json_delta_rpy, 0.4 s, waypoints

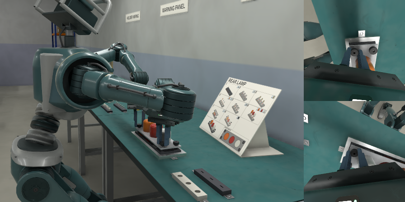R 338 -179 57, 0 0 -100, -57 82 0, 21. L 337 85 56, 0 0 -100, 96 -29 0, 21. Base. Camera -113 -1163 419, 37 91 -19, 93 -37 2

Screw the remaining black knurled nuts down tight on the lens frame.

{"right": {"position": {"x": -2.0, "y": 0.8, "z": -3.9}, "rotation": {"roll": 0.0, "pitch": 0.1, "yaw": -54.3}, "grip": 0.10}, "left": {"position": {"x": 0.0, "y": 0.0, "z": -4.0}, "rotation": {"roll": 0.0, "pitch": 0.0, "yaw": -54.4}, "grip": 0.10}, "base": {"forward": -0.4, "left": 0.1, "turn_left": 0.0}}
